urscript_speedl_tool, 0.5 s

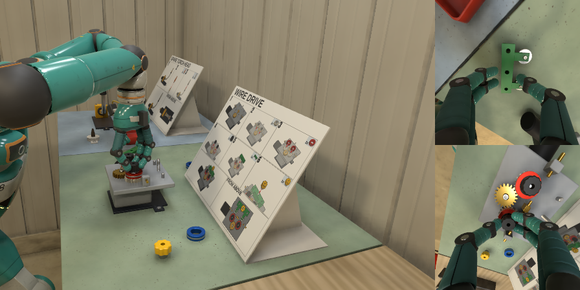R -185 332 789, -1 100 -1, 59 1 81, 15, tips 0 -17 145, 12 15 146, -12 16 146. L -261 389 1111, -1 100 1, 93 1 -36, 30, tips 0 24 145, 12 -23 146, -12 -23 147. Base. Camera 444, 1 33 94, 100 -4 0

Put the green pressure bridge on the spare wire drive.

speedl(in_tool([0.002, 0.001, 0.000, -0.01, 0.00, 2.09]), a=5) # right
rq_move(254) # right
set_thumb([0.000, 0.000, 0.000]) # right
set_index([0.000, 0.000, 0.000]) # right
set_middle([0.000, 0.000, 0.000]) # right
speedl(in_tool([0.000, 0.000, 0.000, 0.00, 0.00, 0.00]), a=5) # left
rq_move(195) # left
set_thumb([0.000, 0.000, 0.000]) # left
set_index([0.000, 0.000, 0.000]) # left
set_middle([0.000, 0.000, 0.000]) # left
set_base([0.000, 0.000, 0.000])
